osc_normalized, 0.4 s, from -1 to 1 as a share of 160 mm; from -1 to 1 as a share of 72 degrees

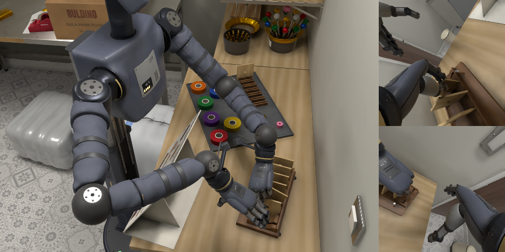R 539 -226 211, 0 0 -100, 100 5 0, 96, tips 15 -23 117, 21 117 118, 4 118 119, -12 118 115, -28 114 95. L 559 -82 103, 26 -3 -97, 4 100 -2, 2, tips 15 -37 124, 24 -55 126, 7 -53 126, -11 -43 56, -22 -42 51. Base. Camera 698 -834 1170, -33 64 -69, 90 43 -4

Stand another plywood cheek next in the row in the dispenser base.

[0.000, 0.000, 0.000, 0.000, 0.000, 0.000, -1.00, 0.000, 0.000, 0.000, 0.000, 0.000, 0.000, 0.000, 0.000, 0.000, 0.000, 0.000, 0.000, 0.000, 0.000, 0.000, 0.000, 0.001, 0.057, 0.001, 0.000, 0.000, 0.75, 0.000, 0.045, 0.005, 0.001, -0.039, 0.002, 0.000, -0.050, 0.006, -0.002, 0.002, 0.011, -0.001, 0.006, 0.013, 0.000, 0.000, 0.000]
